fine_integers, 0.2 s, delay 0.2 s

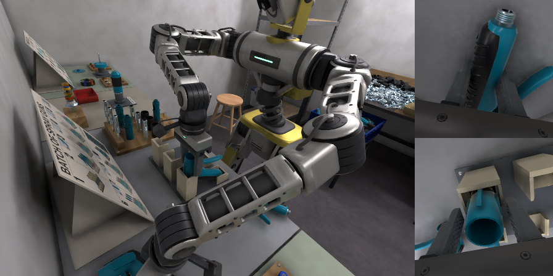R 414 61 102, -1 0 -100, -1 -100 0, 56. L 604 228 2, 11 -20 -97, 90 44 1, 31. Base. Camera 672 426 497, -54 -63 -56, -80 60 8
41407,6115,10194,-31413,100,217,5554,60370,22835,186,15527,24866,-1657,3075,0,0,0

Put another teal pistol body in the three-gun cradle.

41469,5984,14994,-31413,651,397,5554,60381,22855,209,15524,24868,-1653,1769,-23,-1,1
